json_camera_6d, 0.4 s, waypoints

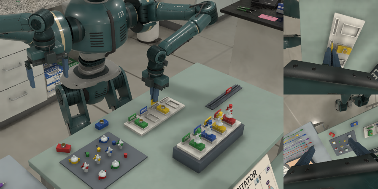R -312 -54 1270, -2 84 55, 81 -31 50, 110. L 53 17 1595, -2 84 55, 73 39 -56, 4. Base. Camera 946, 1 -84 -55
{"right": {"position": [-0.312, -0.054, 1.270], "rotation": [-0.587, -0.452, 0.672, 0.810, -0.311, 0.498], "gripper": 0.110}, "left": {"position": [0.053, 0.017, 1.595], "rotation": [0.683, -0.387, 0.620, 0.730, 0.388, -0.562], "gripper": 0.004}, "base": [0.000, 0.000, 0.000]}

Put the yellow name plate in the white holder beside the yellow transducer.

{"right": {"position": [-0.312, -0.054, 1.270], "rotation": [-0.587, -0.452, 0.672, 0.810, -0.311, 0.498], "gripper": 0.110}, "left": {"position": [0.053, 0.023, 1.599], "rotation": [0.683, -0.386, 0.620, 0.730, 0.388, -0.562], "gripper": 0.000}, "base": [0.000, 0.000, 0.000]}
